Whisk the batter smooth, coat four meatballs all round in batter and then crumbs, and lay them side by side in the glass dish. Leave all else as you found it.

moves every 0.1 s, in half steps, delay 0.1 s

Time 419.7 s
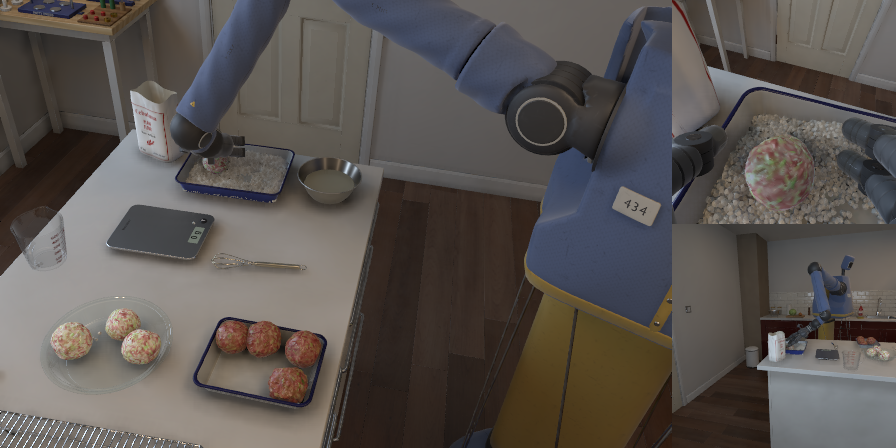C538 R433727616491557582599500511098t500439676i515560678m485560678e489582562

hold
hold
hold
hold
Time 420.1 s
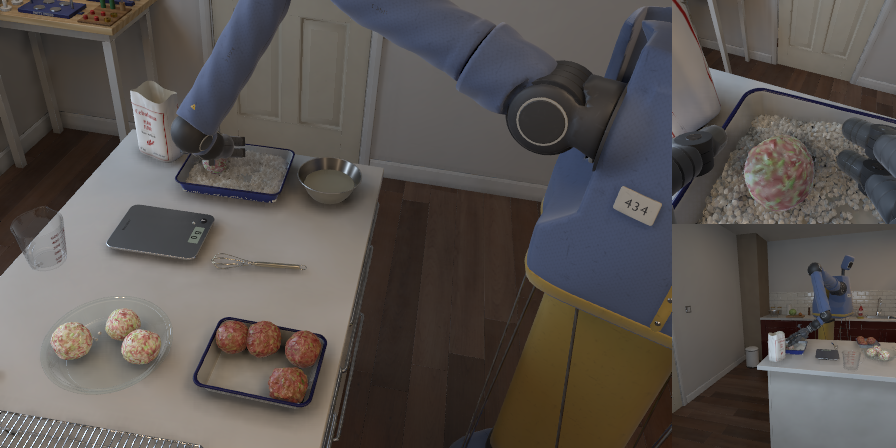C538 R433727616491556582599500511098t500439676i515560678m485560678e489582562

R504498504
hold
hold
hold
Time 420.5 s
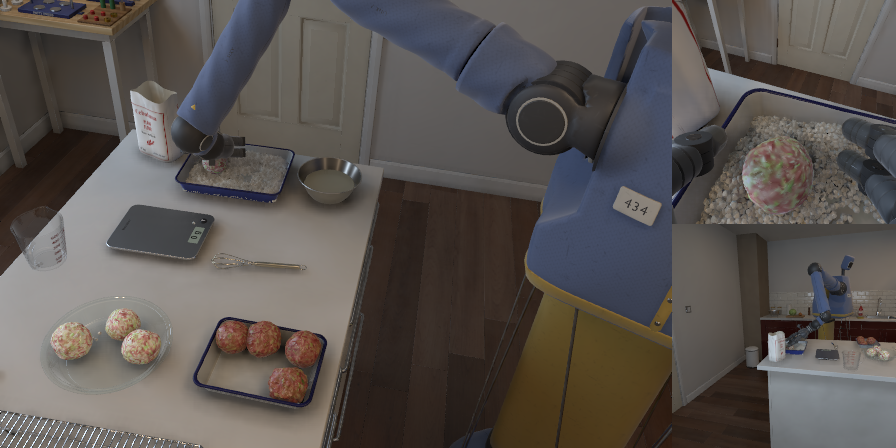C538 R433728616491556582599500511098t500439676i515560678m485560678e489582562

R503496500
hold
hold
hold
